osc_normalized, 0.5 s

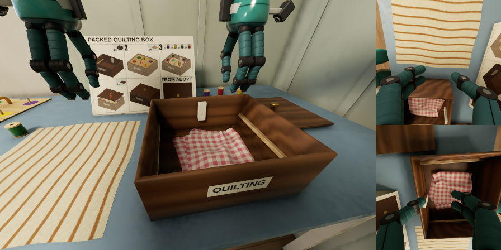R 468 -157 179, 0 0 -100, -100 0 0, 50, tips 0 -34 145, 12 33 147, -12 33 147. L 471 149 180, 0 1 -100, 100 0 0, 50, tips 0 34 145, 12 -33 146, -12 -33 147. Base. Head -9 34. Camera 195 -14 255, 82 -12 -57, -15 -99 0

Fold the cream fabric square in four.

[0.000, 0.000, 0.000, 0.000, 0.000, 0.000, 0.21, 0.000, 0.000, 0.000, 0.000, 0.000, 0.000, 0.000, 0.000, 0.000, 0.000, 0.000, 0.000, 0.000, 0.000, 0.000, 0.19, 0.000, 0.000, 0.000, 0.000, 0.000, 0.000, 0.000, 0.000, 0.000, -0.014, 0.254, 0.000, 0.000, 0.000]
